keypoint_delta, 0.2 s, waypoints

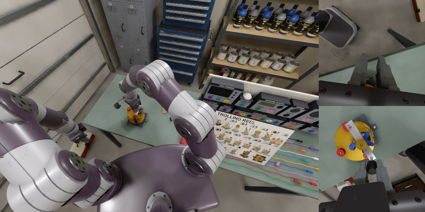R -156 659 400, 0 100 1, 79 1 -61, 21. L -409 655 210, -1 100 0, -67 0 74, 22. Base. Camera 895, 0 84 54, 100 0 0

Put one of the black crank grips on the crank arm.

R498526500516500487484500513 L500501501499500499500500499 B500500500
